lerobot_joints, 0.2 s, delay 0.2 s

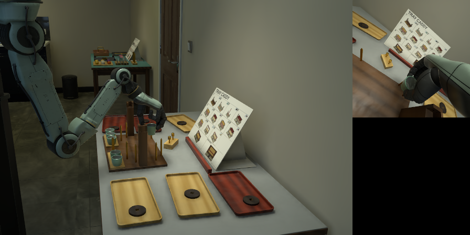R joints -46 9 128 -16 -102 18, 446 322 160, 2 0 -100, 94 34 2, 37, tips 19 28 149, 31 83 150, 8 83 150, -13 52 67. Torso joints 645. Base. Camera 652 -1051 648, -7 95 -31, 100 8 2
{"j1.pos": -45.9, "j2.pos": 9.3, "j3.pos": 127.8, "j4.pos": -16.3, "j5.pos": -101.7, "j6.pos": 17.8, "grip.pos": 32, "thumb_x.pos": 19.4, "thumb_y.pos": 27.5, "thumb_z.pos": 148.7, "index_x.pos": 30.6, "index_y.pos": 83.4, "index_z.pos": 149.9, "middle_x.pos": 7.9, "middle_y.pos": 83.0, "middle_z.pos": 150.0, "ring_x.pos": -13.5, "ring_y.pos": 52.2, "ring_z.pos": 67.0, "t1.pos": 645.1, "forward.pos": 0.0, "left.pos": 0.0, "turn_left.pos": 0.0}

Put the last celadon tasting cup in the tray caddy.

{"j1.pos": -60.2, "j2.pos": -1.6, "j3.pos": 136.7, "j4.pos": -23.9, "j5.pos": -103.6, "j6.pos": 28.1, "grip.pos": 19, "thumb_x.pos": 20.4, "thumb_y.pos": 43.6, "thumb_z.pos": 145.6, "index_x.pos": 29.7, "index_y.pos": 75.0, "index_z.pos": 148.1, "middle_x.pos": 7.4, "middle_y.pos": 74.8, "middle_z.pos": 147.0, "ring_x.pos": -13.5, "ring_y.pos": 52.2, "ring_z.pos": 66.9, "t1.pos": 645.1, "forward.pos": 0.1, "left.pos": 0.0, "turn_left.pos": 0.0}
